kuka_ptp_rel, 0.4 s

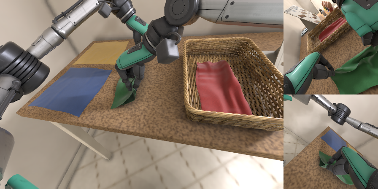R joints 121 13 -89 92 117 -51 -25, 457 182 857, -2 12 -99, -15 98 12, 0, tips 16 40 125, 20 53 126, 7 45 63, -10 43 56, -22 42 51. L joints 110 45 -72 73 108 -88 -51, 633 207 857, -2 13 -99, -15 98 13, 0, tips 13 -38 126, 17 -50 125, 6 -45 63, -10 -43 56, -22 -42 51. Torso joints 81. Base. Head 22 28. Camera 243 34 1095, 59 33 -74, 35 -93 -14

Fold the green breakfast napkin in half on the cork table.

R: PTP_REL {A1 -1.35, A2 4.08, A3 -1.87, A4 3.33, A5 -0.82, A6 0.31, A7 -1.48}
L: PTP_REL {A1 -2.77, A2 -1.74, A3 -0.06, A4 0.88, A5 -0.83, A6 3.92, A7 0.98}
